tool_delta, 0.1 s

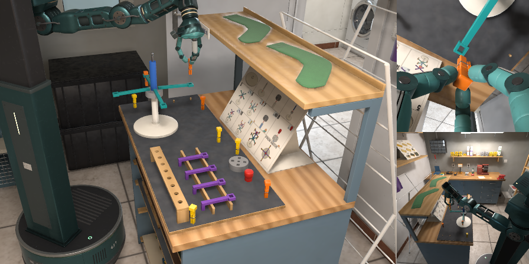R -27 547 1480, -2 100 5, -34 -5 94, 17, tips 0 -16 152, 14 8 153, -16 9 152. Base. Camera 834, 0 51 86, 100 -1 0

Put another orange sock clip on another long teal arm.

R500500506500500500485t499502499i489498496m512497494 B500500500
